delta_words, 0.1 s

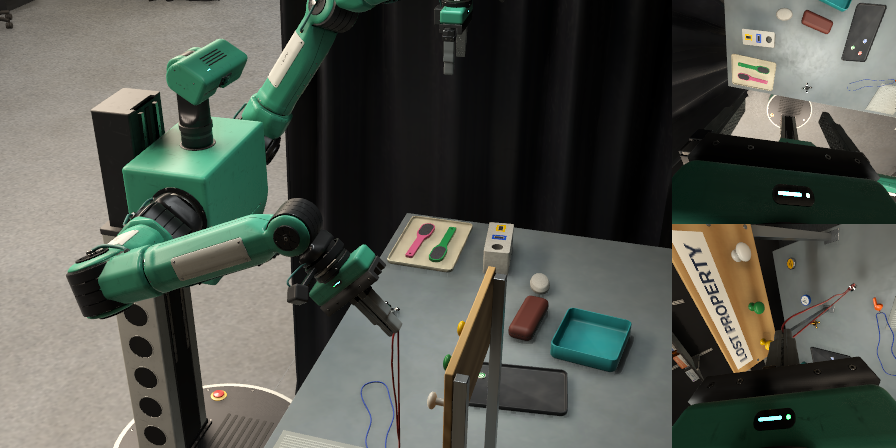R 56 809 1161, 67 70 -23, -67 71 22, 1. L 234 655 1923, 0 100 0, -32 0 -95, 110. Base. Camera 1219, -2 48 88, 100 3 0

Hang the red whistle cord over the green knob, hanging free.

R left 4 up 1 near 24 tipnear 1 cw 1 tipright 3 close 1 L right 0 tipaway 0
